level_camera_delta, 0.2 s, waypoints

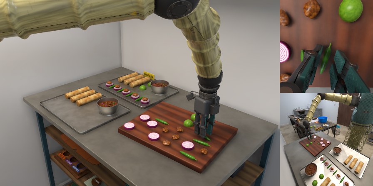R 248 582 876, 0 100 0, 83 0 55, 26. Base. Camera 639, 0 43 90, 100 0 0

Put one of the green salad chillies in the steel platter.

R500512500500500500500 B500500500
